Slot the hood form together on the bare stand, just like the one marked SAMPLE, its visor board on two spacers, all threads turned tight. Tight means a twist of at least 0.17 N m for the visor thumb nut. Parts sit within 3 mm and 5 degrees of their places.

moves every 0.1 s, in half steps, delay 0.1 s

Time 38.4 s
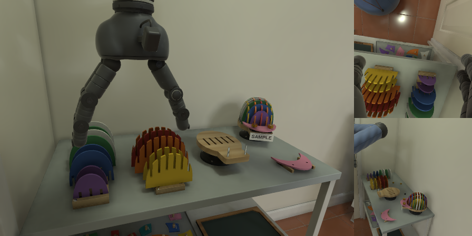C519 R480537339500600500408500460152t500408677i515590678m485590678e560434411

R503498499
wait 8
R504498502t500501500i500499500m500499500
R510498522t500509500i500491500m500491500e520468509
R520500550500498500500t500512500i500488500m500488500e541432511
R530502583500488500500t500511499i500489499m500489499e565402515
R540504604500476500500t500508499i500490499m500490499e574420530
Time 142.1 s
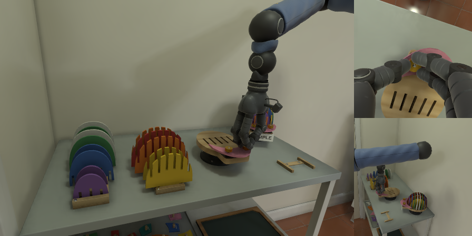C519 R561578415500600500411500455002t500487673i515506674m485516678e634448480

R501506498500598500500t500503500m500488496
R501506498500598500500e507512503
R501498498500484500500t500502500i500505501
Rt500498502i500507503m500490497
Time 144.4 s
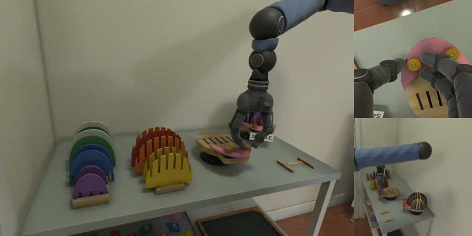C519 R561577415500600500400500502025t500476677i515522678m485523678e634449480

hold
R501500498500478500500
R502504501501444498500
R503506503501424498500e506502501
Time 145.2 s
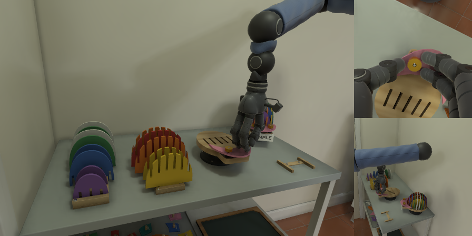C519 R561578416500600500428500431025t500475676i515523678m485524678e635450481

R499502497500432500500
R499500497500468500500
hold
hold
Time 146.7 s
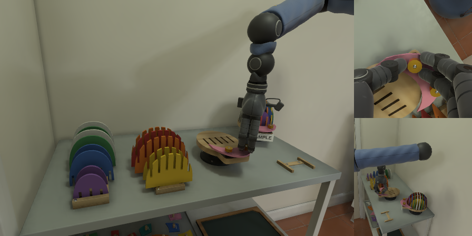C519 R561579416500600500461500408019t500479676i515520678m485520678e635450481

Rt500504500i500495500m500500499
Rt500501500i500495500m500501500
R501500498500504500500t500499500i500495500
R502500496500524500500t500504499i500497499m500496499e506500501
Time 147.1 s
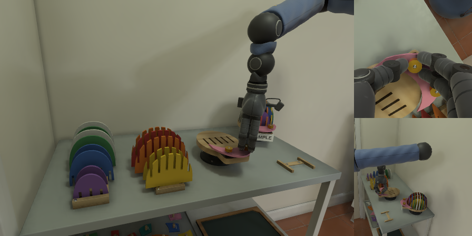C519 R561579416500600500460500408015t500481677i515516679m485520678e635450481

R502500496502544501500t500511496i500492497m500490497
R502500496502556501500t500518492i500488494m500485495
R502498496500558500500t500519491i500487494m500485494
R502498496500558500500i500488495m500485494e508504501
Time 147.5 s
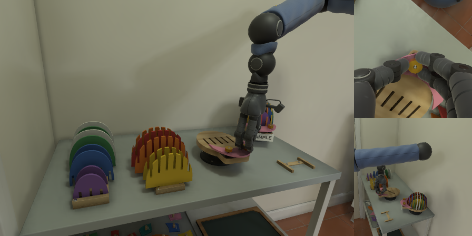C519 R561579416500600500433500426011t500483676i515513677m485519678e635450481

R499498497500558500500t500518492i500490496m500483494
R498498499501558498500i500492497m500481494
R498498499501560498500t500516493i500494497m500480493
R498498499500560500500e508502501
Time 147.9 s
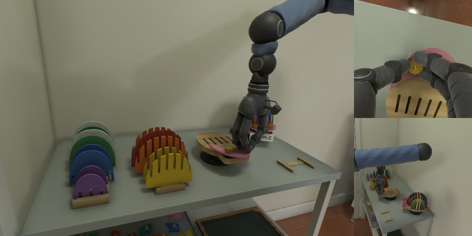C519 R562579415500600500406500465007t500485675i515507676m485521678e635451481

R498498499500556500500i500497498
R497498501500544500500i500501500m500479492
R497500501501530498500t500516493i500505503m500478492
R497500501503522499500
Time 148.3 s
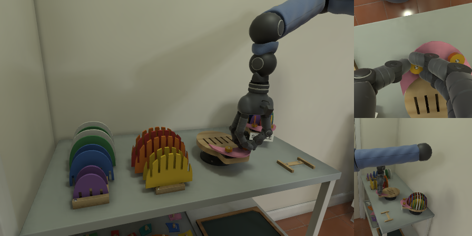C519 R562579415500600499400500495004t500485675i515502672m485522678e635451481

R497500501502520501500i500508504m500477491
R501498498500498500500
Ri500510505
hold
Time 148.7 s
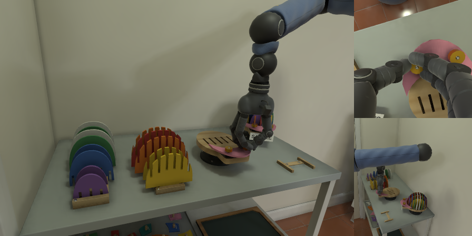C519 R562579414500600499400500499004t500486675i515502673m485523679e635451481

hold
hold
R497500497500512500500
R497500497500524500500
R497500497500528500500i500510505m500474489
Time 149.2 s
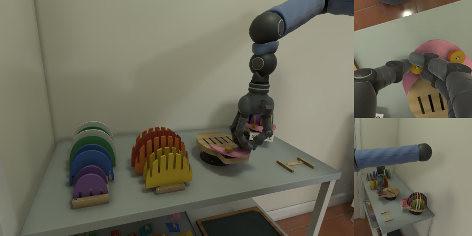C519 R562579414500600499400500502004t500486675i515502673m485523679e635451481

R497500497503528499500e497500501
R498500499503518499500i500512506
R498500499
R498500499500502500500
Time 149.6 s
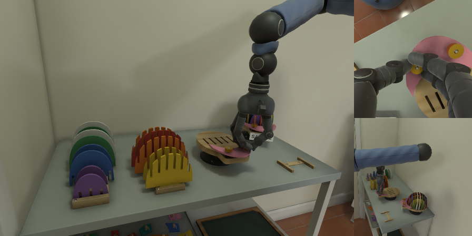C519 R562579414500600500402500519003t500487674i515501672m485524679e634451481

Ri500514507m500472489
Rt500510495i500510505m500479492
Rt500503499i500503502m500493498
R497500501502502501500t500499500i500501500m500501500
R497500503t500498500i500503500m500502500
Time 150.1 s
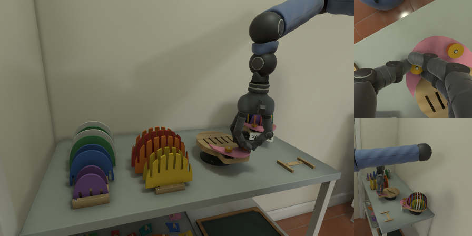C519 R562579414500600499402500519004t500486675i515501673m485524679e634451481

R496498505t500497500i500505501m500503500
R495496507t500496500i500507501m500504500
R493492506t500493501i500520505
R492476503502494501500t500491501i500525507m500500499
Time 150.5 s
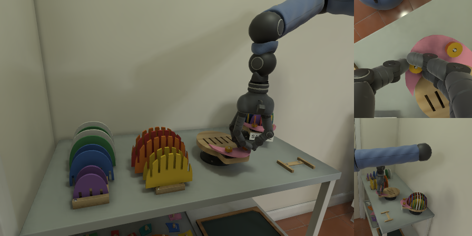C519 R561579414500600500402500520009t500482675i515500670m485528679e634451481

R487458501502484501500t500499501i500522508m500493499
R467452490502462501500t500503501i500509505e482464492
R447454477502440501500t500503501e451462488
R427460466500430500500t500503500i500496500m500495500e432470486
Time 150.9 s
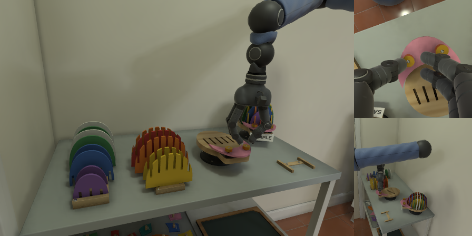C519 R554570413499600501400499493019t500480677i515520678m485522678e629444479

R418470463500426500500i500499500m500499500e424476485
R412476462499424502500t500506498i500496499m500496499e416478477
R412480462499426502500t500501500i500499500m500499500e419482476
R410484461499426502500t500504499i500496499m500496499e419486476
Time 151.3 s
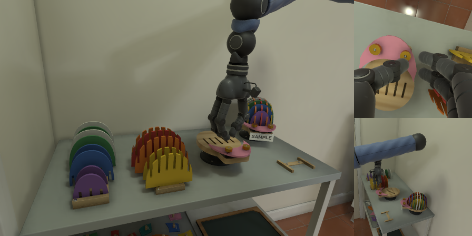C519 R538565406499600500415499447013t500483676i515517678m485519678e614439475

R410486461499424502500t500498501i500501500m500499500e420490474
R409488459497424501500e419490470
R411492459497426501500t500497501e421492466
R412496462499426502500e422494464
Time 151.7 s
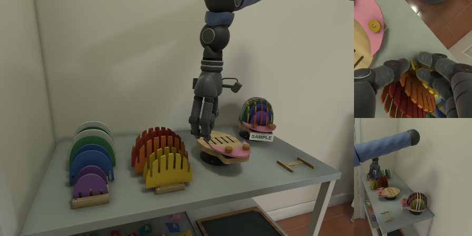C519 R519563398500600498457498410013t500482676i515517678m485518677e595435468

R416500464499426502500e424496463
R422506464497426501500e429500463
R432512471497430501500e438502467
R457520479499448502500
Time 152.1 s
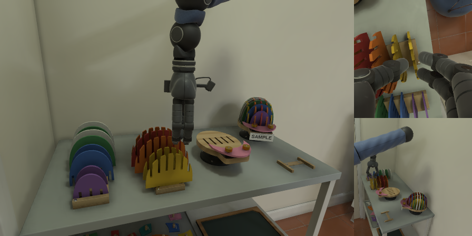C519 R500565390502600496517496402014t500481677i515518678m485518678e574434457

R481524489501470503500
R495518496499486502500
hold
hold
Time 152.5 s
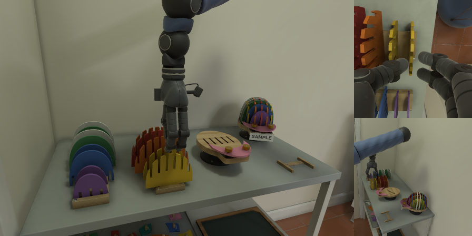C519 R497569389502600496531495405014t500481677i515518678m485518678e570435456

hold
R500508496
R500518496
R501526498
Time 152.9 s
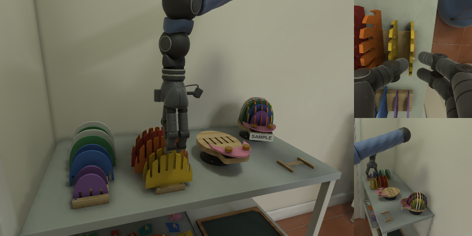C519 R497570389502600496531496405014t500481677i515518678m485518678e570436456

R500528500
R501524498
R500516496
hold
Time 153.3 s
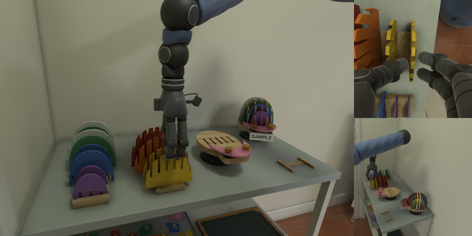C519 R497576389502600496531496405014t500481677i515518678m485518678e568441456

hold
R501498498t500504500i500496500m500497500
R501498498t500505500m500496501
Rt500505500i500495500
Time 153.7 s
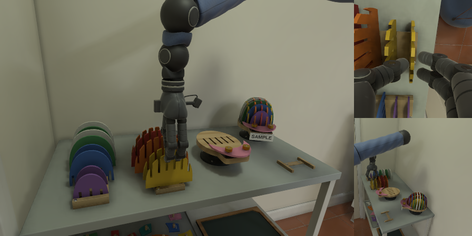C519 R497576389502600496531496405011t500483677i515516678m485517678e568441456

Rt500505500i500495500m500496500
Rt500505500i500495500m500494500
Rt500501500i500499500m500494500
Rt500504498i500497499m500497499
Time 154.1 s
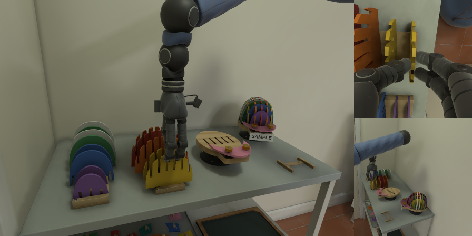C519 R497576389502600496531496405003t500487677i515512679m485513679e568441456

Rt500513493i500490495m500491495
Rt500522489i500484493m500486493
Rt500523488i500482492m500484492
R501496498
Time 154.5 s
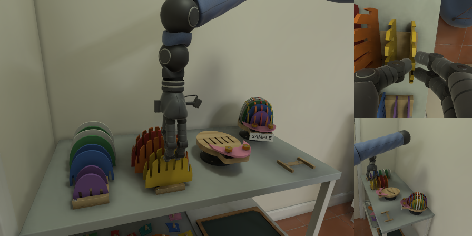C519 R497576389502600496531496405000t500489676i515511678m485511678e568441456

R501488498m500484492
R500478496e508484501
R500470496
R500468496
